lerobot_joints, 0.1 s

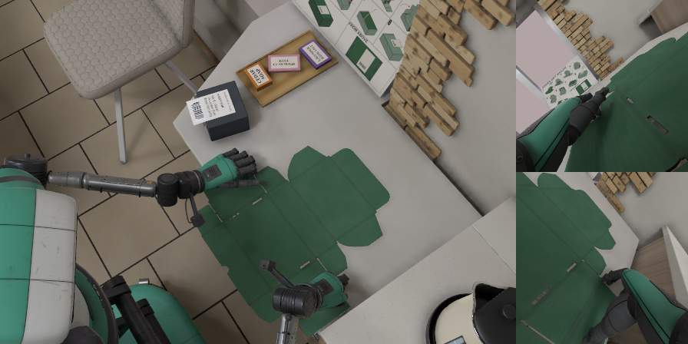R joints 38 45 -43 109 28 -76 38, 519 -201 740, -10 -11 -99, 99 9 -11, 96, tips 15 -12 123, 24 105 124, 6 107 125, -10 41 66, -21 39 60. L joints 15 41 -38 108 -22 -39 66, 544 171 704, 47 -4 -88, -88 9 -47, 0, tips 65 -96 80, 23 -80 105, 5 -85 111, -13 -78 106, -32 -68 91. Torso joints 198. Base. Camera 292 -386 2041, 20 37 -90, 82 -56 -5
{"right_j1.pos": 37.9, "right_j2.pos": 45.1, "right_j3.pos": -43.1, "right_j4.pos": 108.9, "right_j5.pos": 28.0, "right_j6.pos": -75.6, "right_j7.pos": 37.8, "right_grip.pos": 100, "right_thumb_x.pos": 15.0, "right_thumb_y.pos": -12.3, "right_thumb_z.pos": 123.0, "right_index_x.pos": 23.8, "right_index_y.pos": 105.1, "right_index_z.pos": 124.2, "right_middle_x.pos": 6.2, "right_middle_y.pos": 107.0, "right_middle_z.pos": 125.2, "right_ring_x.pos": -9.7, "right_ring_y.pos": 40.5, "right_ring_z.pos": 66.3, "right_little_x.pos": -21.1, "right_little_y.pos": 39.1, "right_little_z.pos": 60.0, "left_j1.pos": 15.2, "left_j2.pos": 41.1, "left_j3.pos": -38.2, "left_j4.pos": 107.7, "left_j5.pos": -21.8, "left_j6.pos": -38.6, "left_j7.pos": 65.7, "left_grip.pos": 0, "left_thumb_x.pos": 64.7, "left_thumb_y.pos": -95.9, "left_thumb_z.pos": 80.2, "left_index_x.pos": 23.5, "left_index_y.pos": -80.3, "left_index_z.pos": 104.9, "left_middle_x.pos": 4.6, "left_middle_y.pos": -84.6, "left_middle_z.pos": 111.2, "left_ring_x.pos": -13.5, "left_ring_y.pos": -78.4, "left_ring_z.pos": 105.9, "left_little_x.pos": -31.6, "left_little_y.pos": -68.3, "left_little_z.pos": 90.9, "t1.pos": 197.6, "forward.pos": 0.0, "left.pos": 0.0, "turn_left.pos": 0.0}

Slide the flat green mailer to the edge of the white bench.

{"right_j1.pos": 37.4, "right_j2.pos": 45.4, "right_j3.pos": -43.1, "right_j4.pos": 109.7, "right_j5.pos": 28.5, "right_j6.pos": -76.4, "right_j7.pos": 38.0, "right_grip.pos": 100, "right_thumb_x.pos": 14.9, "right_thumb_y.pos": -12.0, "right_thumb_z.pos": 123.1, "right_index_x.pos": 23.8, "right_index_y.pos": 106.1, "right_index_z.pos": 124.2, "right_middle_x.pos": 6.2, "right_middle_y.pos": 102.1, "right_middle_z.pos": 126.2, "right_ring_x.pos": -9.8, "right_ring_y.pos": 40.7, "right_ring_z.pos": 66.2, "right_little_x.pos": -20.5, "right_little_y.pos": 38.4, "right_little_z.pos": 60.5, "left_j1.pos": 14.3, "left_j2.pos": 41.4, "left_j3.pos": -38.2, "left_j4.pos": 108.5, "left_j5.pos": -21.8, "left_j6.pos": -39.2, "left_j7.pos": 65.7, "left_grip.pos": 0, "left_thumb_x.pos": 64.7, "left_thumb_y.pos": -95.9, "left_thumb_z.pos": 79.4, "left_index_x.pos": 23.5, "left_index_y.pos": -80.2, "left_index_z.pos": 105.0, "left_middle_x.pos": 4.7, "left_middle_y.pos": -81.7, "left_middle_z.pos": 111.3, "left_ring_x.pos": -13.6, "left_ring_y.pos": -78.6, "left_ring_z.pos": 106.4, "left_little_x.pos": -31.6, "left_little_y.pos": -68.2, "left_little_z.pos": 90.8, "t1.pos": 197.3, "forward.pos": 0.0, "left.pos": 0.0, "turn_left.pos": 0.0}
